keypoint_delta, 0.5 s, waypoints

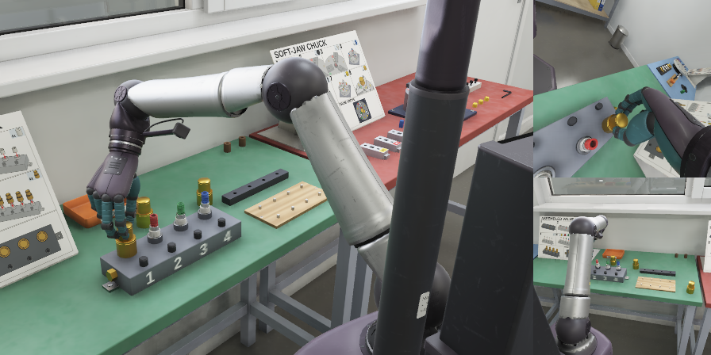R -249 546 881, 0 100 0, -24 0 -97, 21, tips 14 28 124, 24 63 125, 7 65 125, -10 40 61, -21 39 55. Base. Camera 644, 1 44 90, 100 -2 0

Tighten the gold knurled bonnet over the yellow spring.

R500500500516500464484500537t503513497i498494498m500495499r500501496l500501497 B500500500
